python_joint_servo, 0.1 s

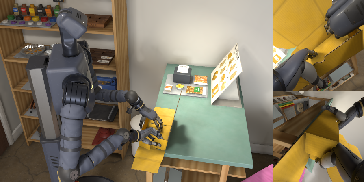R joints -15 26 -29 122 -18 -35 -34, 448 -145 881, 79 -34 -51, 40 91 1, 0, tips 11 39 124, 22 50 126, 4 51 123, -12 52 121, -29 48 109. L joints 7 14 -41 115 1 -73 21, 428 19 854, 5 -2 -100, -91 41 -5, 96, tips 16 8 122, 21 -106 124, 4 -106 125, -13 -106 122, -28 -103 103. Torso joints 774. Base. Camera 208 -1282 1951, 9 84 -54, 99 -12 -2
right.servo_j([-0.259, 0.455, -0.507, 2.133, -0.321, -0.612, -0.596])
right.gripper.move(0.000)
right.move_thumb(0.011, 0.039, 0.124)
right.move_index(0.022, 0.050, 0.126)
right.move_middle(0.004, 0.051, 0.123)
right.move_ring(-0.012, 0.052, 0.121)
right.move_little(-0.029, 0.048, 0.109)
left.servo_j([0.115, 0.244, -0.716, 2.006, 0.026, -1.267, 0.374])
left.gripper.move(0.096)
left.move_thumb(0.016, 0.008, 0.122)
left.move_index(0.021, -0.106, 0.124)
left.move_middle(0.004, -0.106, 0.125)
left.move_ring(-0.013, -0.106, 0.122)
left.move_little(-0.028, -0.103, 0.103)
torso.move(0.774)
base.move(0.000, 0.000, 0.000)

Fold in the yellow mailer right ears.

right.servo_j([-0.304, 0.431, -0.504, 2.114, -0.380, -0.567, -0.589])
right.gripper.move(0.001)
right.move_thumb(0.020, 0.076, 0.103)
right.move_index(0.018, 0.026, 0.114)
right.move_middle(0.005, 0.043, 0.120)
right.move_ring(-0.012, 0.048, 0.119)
right.move_little(-0.026, 0.047, 0.109)
left.servo_j([0.130, 0.231, -0.714, 1.976, 0.039, -1.311, 0.373])
left.gripper.move(0.084)
left.move_index(0.021, -0.107, 0.124)
left.move_middle(0.003, -0.092, 0.127)
left.move_ring(-0.012, -0.107, 0.122)
left.move_little(-0.028, -0.105, 0.102)
torso.move(0.773)
